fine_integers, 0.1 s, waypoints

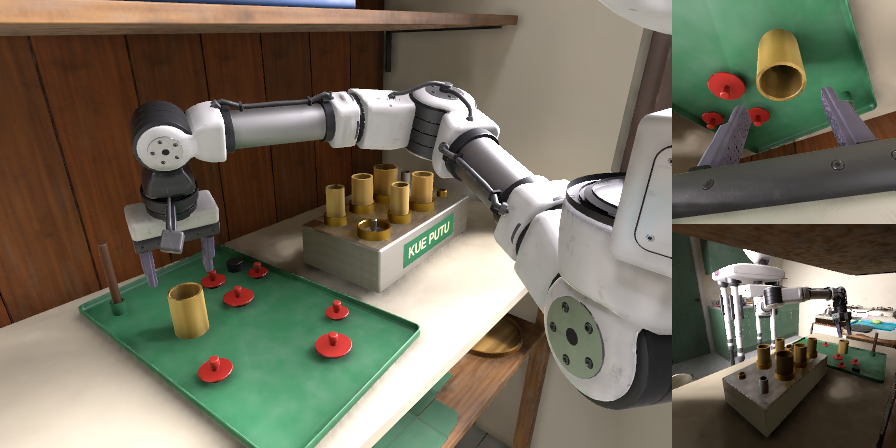R 748 210 112, 32 -3 -95, 9 100 -1, 70. Base. Camera 154 345 420, 75 -53 -40, -59 -81 -3
74830,20977,11203,1222,28080,-295,7013,0,0,0

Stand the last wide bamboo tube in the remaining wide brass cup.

74932,20966,10571,1215,28033,-280,7013,-15,-8,-1
